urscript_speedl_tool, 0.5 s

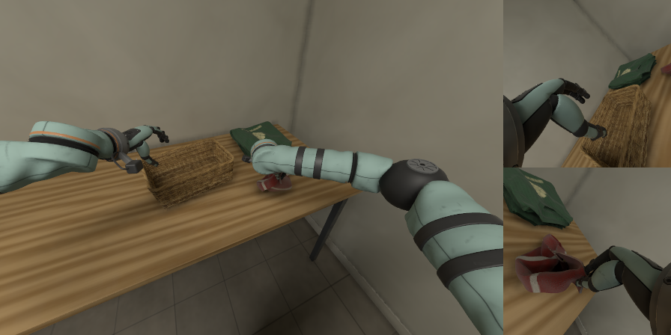R 104 408 467, 7 99 15, 65 -16 74, 0, tips 14 31 105, 19 43 106, 3 37 104. L -249 251 388, 7 88 47, -13 47 -87, 60, tips 12 -3 104, 18 -76 105, 3 -75 105. Base. Head 0 30. Camera 563, 0 62 78, 100 0 0

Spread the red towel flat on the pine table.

speedl(in_tool([0.025, 0.056, -0.149, -0.28, 0.10, -0.35]), a=5) # right
rq_move(255) # right
set_thumb([0.000, 0.000, 0.000]) # right
set_index([0.000, 0.000, 0.000]) # right
set_middle([0.000, 0.000, 0.000]) # right
speedl(in_tool([0.000, 0.000, 0.000, 0.00, 0.00, 0.00]), a=5) # left
rq_move(64) # left
set_thumb([0.000, 0.000, 0.000]) # left
set_index([0.000, 0.000, 0.000]) # left
set_middle([0.000, 0.000, 0.000]) # left
set_base([0.000, 0.000, 0.000])
set_head([0.00, 0.00])
